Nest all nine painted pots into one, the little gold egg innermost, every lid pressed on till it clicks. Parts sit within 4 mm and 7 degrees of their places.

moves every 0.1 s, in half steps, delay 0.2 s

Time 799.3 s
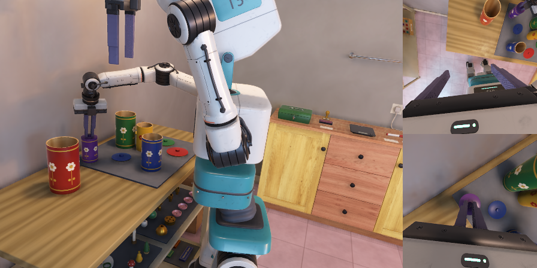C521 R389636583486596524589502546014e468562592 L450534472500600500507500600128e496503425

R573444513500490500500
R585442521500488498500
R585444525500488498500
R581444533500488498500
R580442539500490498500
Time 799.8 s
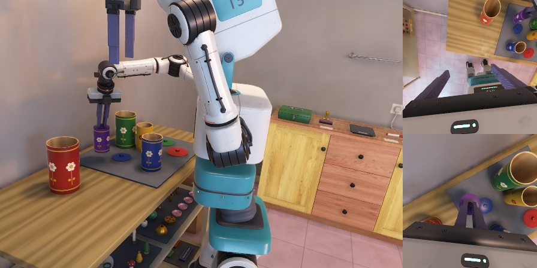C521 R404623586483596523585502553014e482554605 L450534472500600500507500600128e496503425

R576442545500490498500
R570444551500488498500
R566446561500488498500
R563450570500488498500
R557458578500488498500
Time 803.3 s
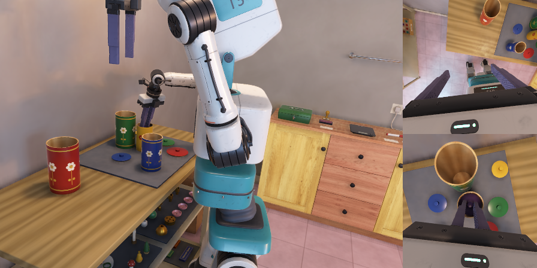C521 R443636627478596518568502573022e532574629 L450534472500600500507500600128e496503425

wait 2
R500482500502500500500
R502462502504500498500
R500440504502504498500
R496426512500508498512
R491432534500510498500
R486450559500510498500
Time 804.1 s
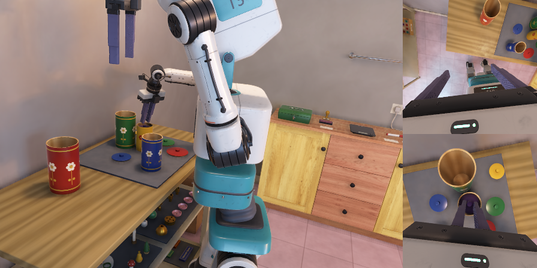C521 R443628627479596520569500572022e531573629 L450534472500600500507500600128e496503425

R481474583500512500500
R478494599500514500500
R476520601500514500500
R476544595500514500500
R479566585502514500500
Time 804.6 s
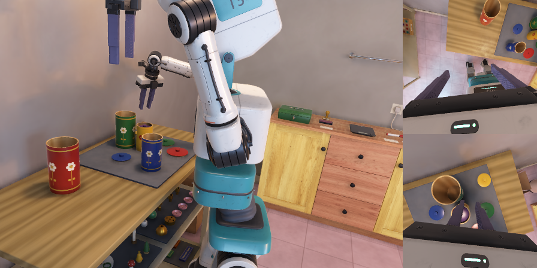C521 R439617645482596521576500565034e525569628 L450534472500600500507500600128e496503425

R483578577502512500500e464500493
R485586571502512500500e458504492
R485588567502514500500e449512488
R486592563500514500500e441522482
R486592557500512502500e437528478
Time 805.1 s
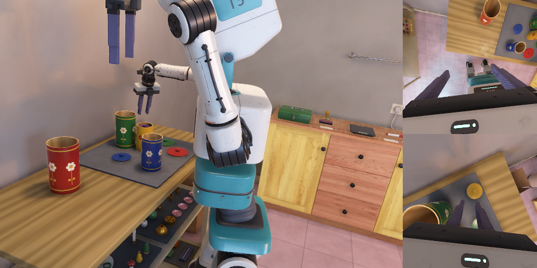C521 R434634667486597522584500555034e514569626 L450534472500600500507500600128e496503425

R490582540502510502500
R495566522502508500500
R498542510
R498522504
hold
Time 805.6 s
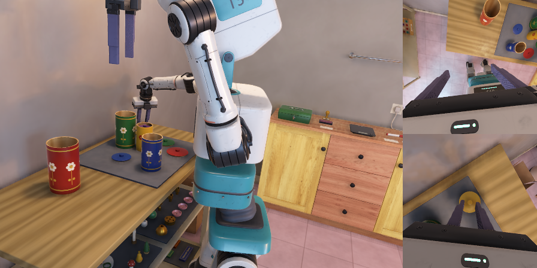C521 R432656679489597522589500545034e499576621 L450534472500600500507500600128e496503425

R500504500
hold
hold
hold
R500516500
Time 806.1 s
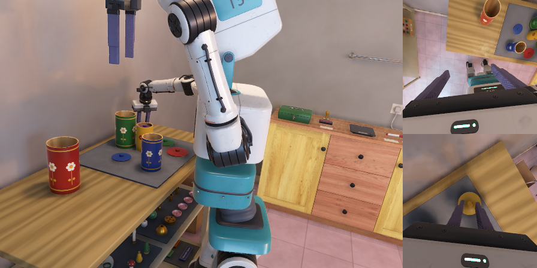C521 R431659680489597523589500545034e497578620 L450534472500600500507500600128e496503425

R500530500500500500466
R500524500
hold
hold
R500500500
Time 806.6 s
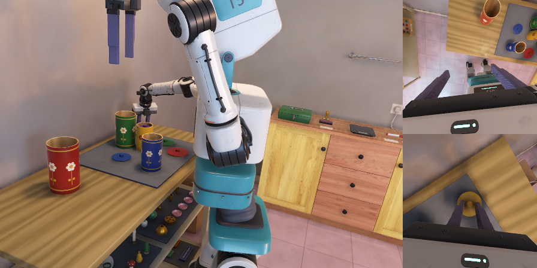C521 R431664680489597523589500545034e496580619 L450534472500600500507500600128e496503425

hold
hold
hold
R500482500
R500460496500498500500
R504434488500494500500
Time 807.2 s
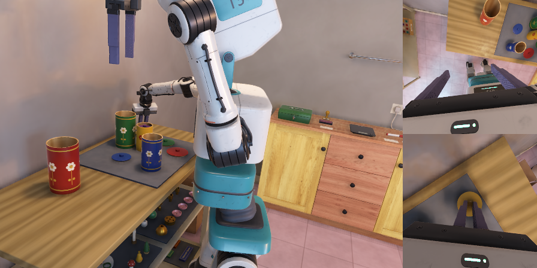C521 R432663680489597523589500545016e496580619 L450534472500600500507500600128e496503425

R507414476500490500500
R511404464500488500500
R510404454498488500500
R512406449498488500500
R512408447500488500500
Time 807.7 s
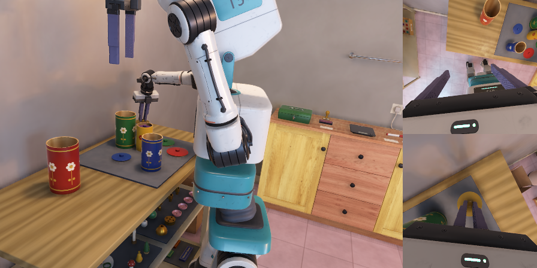C521 R433642674486596523585500552016e507571624 L450534472500600500507500600128e496503425

R514412441500488498500
R515418433498488498500
R519432421498488498500
R521450411498488498500
R524472401498488498500
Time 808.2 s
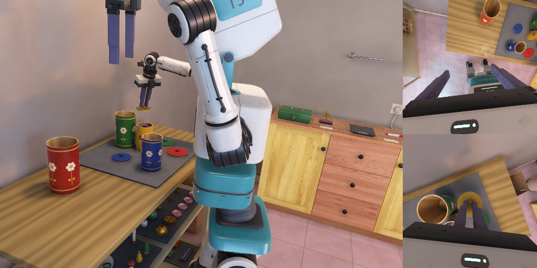C521 R436618658483596521579500561016e519567627 L450534472500600500507500600128e496503425

R524496397498488498500
R522524403498488498500
R519550417498488498500
R512562447496490498500
R505560476496494500500
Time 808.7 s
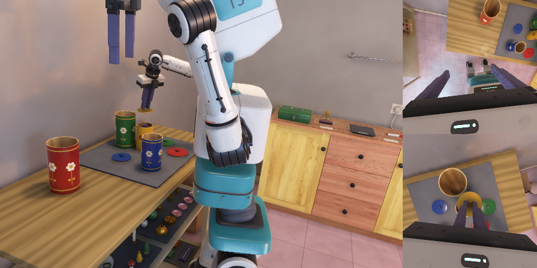C521 R442616632482596520572499570016e526570628 L450534472500600500507500600128e496503425

R502542492498496500500
R500522498
R498508498
R500504500
hold
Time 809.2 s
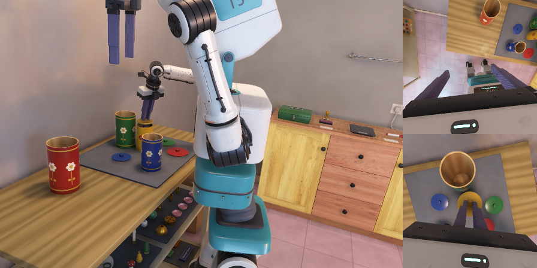C521 R443627627481597518569500573016e529572629 L450534472500600500507500600128e496503425

hold
hold
R500510500
R500522500
R500530502
R502532502
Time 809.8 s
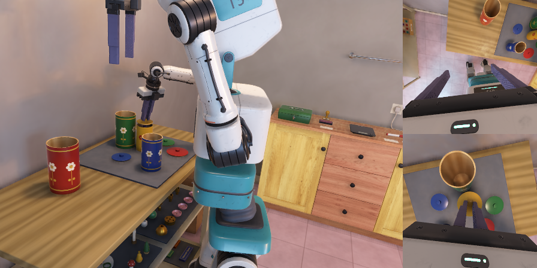C521 R443628627481597518569500573016e530572629 L450534472500600500507500600128e496503425

R504534502
R506542502
R506546502
hold
hold
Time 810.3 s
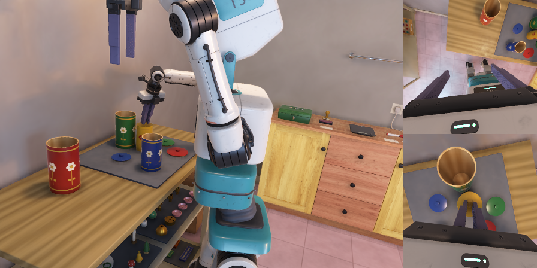C521 R443632627478596520569501573016e531573629 L451534471500600501507499600128e496502425

R504524502496500496500
R500504500498500498500
R500494500500500500500
R500482498500500500500
R500464498
